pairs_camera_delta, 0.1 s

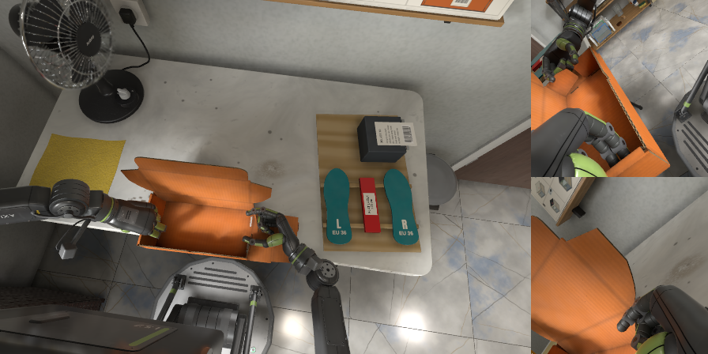R -43 125 744, -99 -8 12, 11 -93 36, 34, tips 10 12 124, 14 78 125, 6 43 75, -10 40 66, -21 39 59. L -310 144 763, -4 35 94, -99 -16 2, 20, tips 15 -28 125, 23 -63 125, 6 -62 125, -10 -41 64, -21 -39 58. Base. Camera 809, 1 -35 -94

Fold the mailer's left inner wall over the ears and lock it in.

R: position x=+0 y=+1 z=+0 rotation rx=+0.2 ry=+0.0 rz=+0.1 grip=-2 thumb thumb_x=+2 thumb_y=+2 thumb_z=+0 index index_x=+1 index_y=-1 index_z=+0 middle middle_x=+0 middle_y=+0 middle_z=+0 ring ring_x=+0 ring_y=+0 ring_z=+0 little little_x=+0 little_y=+0 little_z=+0 | L: position x=+0 y=+0 z=+0 grip=-3 thumb thumb_x=+0 thumb_y=-2 thumb_z=+0 index index_x=+0 index_y=+1 index_z=+0 middle middle_x=+0 middle_y=+1 middle_z=+0 ring ring_x=+0 ring_y=+0 ring_z=-1 little little_x=+1 little_y=+0 little_z=-1 | base forward=+0 left=+0 turn_left=+0.0
